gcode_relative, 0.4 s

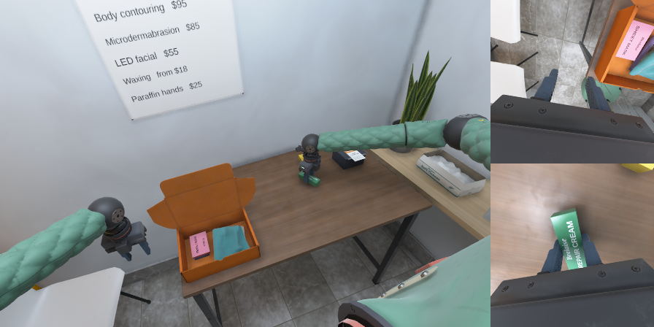R 793 -276 32, 0 0 -100, 36 -93 0, 33. L 622 493 196, 0 0 -100, -9 -100 0, 50. Base. Camera 100 245 856, 74 -22 -64, -37 -92 -12

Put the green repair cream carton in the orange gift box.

T1 G91 G1 X-13.5 Y15.3 Z5.3 A-0.1 B0.1 C-1.9 S30.0
